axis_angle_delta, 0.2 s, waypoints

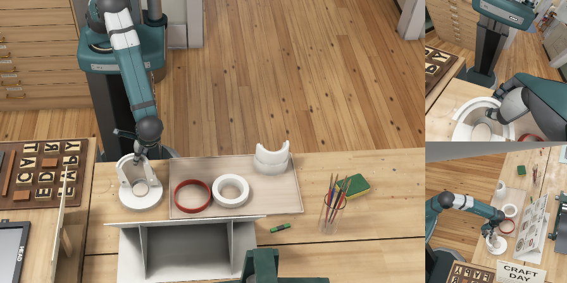R 515 111 117, 19 -34 -92, -93 24 -28, 15, tips 15 31 124, 21 60 125, 4 62 126. Camera 1578 282 1409, -66 4 -75, 6 100 0

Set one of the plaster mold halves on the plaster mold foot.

position: 0.1 0.7 -0.4; rotation: -0.07 -0.35 0.93 0.8; gripper: 0.1; thumb: 0.3 2.7 -1.0; index: -0.1 -1.7 -0.6; middle: 0.1 -1.0 -0.4
